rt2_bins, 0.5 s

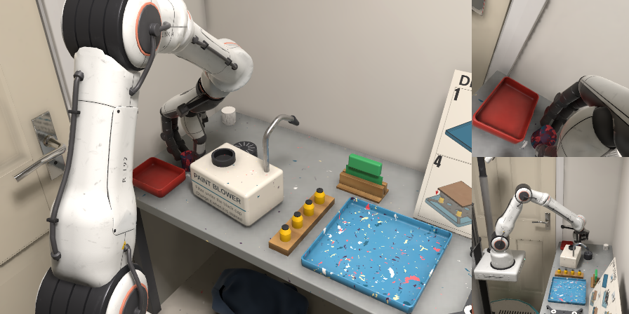R 567 261 887, 0 0 -100, 17 99 0, 29, tips 21 39 176, 34 89 178, 9 90 178, -15 61 79, -31 59 72. Base. Camera -211 -448 1603, 66 48 -57, 55 -83 -6

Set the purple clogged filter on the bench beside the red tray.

0 129 128 130 128 128 128 179 128 116 130 129 139 129 128 139 129 128 127 130 127 127 130 128 128 128
